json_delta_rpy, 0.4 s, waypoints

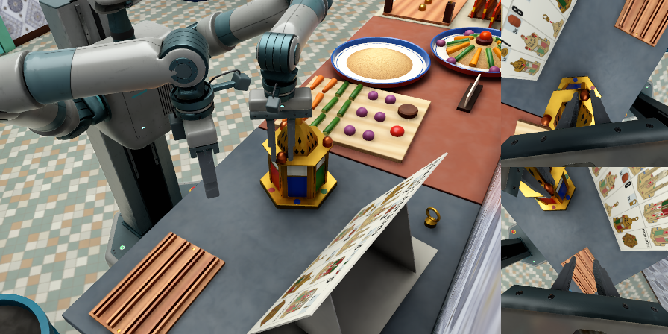R 604 -219 240, 0 0 -100, 82 -58 0, 42. L 599 4 151, 0 0 -100, -78 -63 0, 27. Base. Camera 1076 -572 794, -53 52 -67, 75 66 -8

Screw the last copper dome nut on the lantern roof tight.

{"right": {"position": {"x": 0.1, "y": -0.2, "z": -0.1}, "rotation": {"roll": -0.1, "pitch": 0.0, "yaw": 0.0}}, "left": {"position": {"x": 0.0, "y": -0.2, "z": 0.5}, "rotation": {"roll": 0.1, "pitch": 0.0, "yaw": -33.4}, "grip": 0.12}, "base": {"forward": 0.0, "left": 0.1, "turn_left": 0.0}}
